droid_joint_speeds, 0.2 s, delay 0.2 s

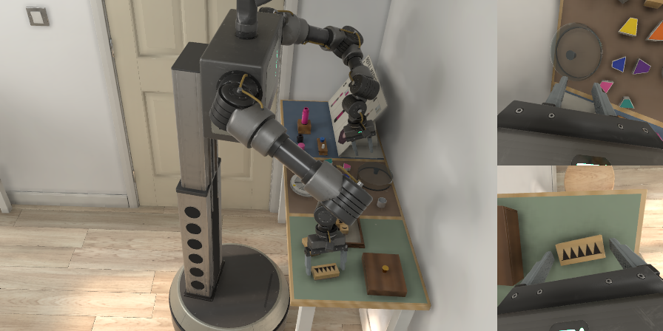R joints 71 25 -127 105 -67 -38 61, 389 -292 28, 13 -29 -95, -92 -40 0, 105. L joints 65 40 -96 111 -65 -43 -107, 481 247 113, 33 -1 -94, -93 -18 -33, 47. Torso joints 909. Base. Camera 315 -1300 1285, -14 75 -65, 98 21 3

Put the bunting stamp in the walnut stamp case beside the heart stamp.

[0.00, 0.00, 0.00, 0.01, 0.00, -0.01, 0.01, 0.59, 0.00, 0.00, 0.00, 0.00, 0.00, 0.00, 0.00, 0.58, 0.000, 0.000, 0.000, 0.00]
